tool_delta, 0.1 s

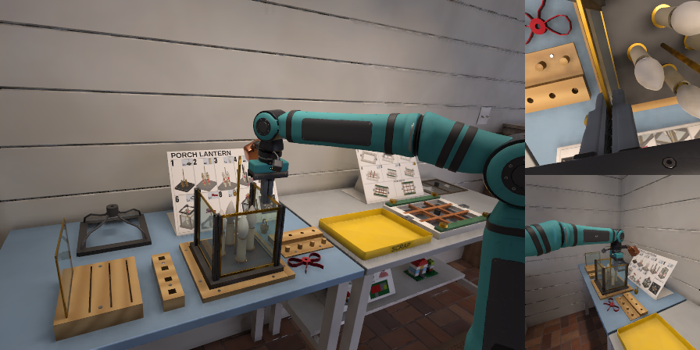R 36 355 846, 0 100 1, -89 0 -45, 3. Base. Camera 555, 2 31 95, 100 -7 0

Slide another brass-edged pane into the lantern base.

R500499504500500500497 B500500500
